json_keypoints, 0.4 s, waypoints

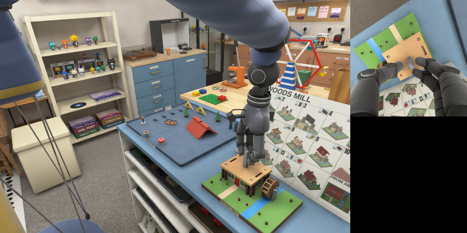R 510 -787 127, 2 7 -100, 69 73 6, 22, tips 0 -23 176, 15 24 178, -15 20 177. Camera -47 -1036 544, 63 64 -43, 69 -72 -7
{"arm": {"points": [508.0, -796.0, 246.6, 495.5, -802.8, 125.6, 524.4, -772.2, 128.2], "thumb": [0.0, -22.9, 176.4], "index": [15.2, 23.9, 177.7], "middle": [-15.2, 19.6, 176.8]}}

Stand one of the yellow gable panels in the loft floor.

{"arm": {"points": [512.8, -790.3, 274.5, 499.5, -797.4, 153.5, 528.9, -765.5, 156.2], "thumb": [0.0, -23.9, 176.2], "index": [15.2, 22.5, 177.6], "middle": [-15.2, 22.2, 177.9]}}
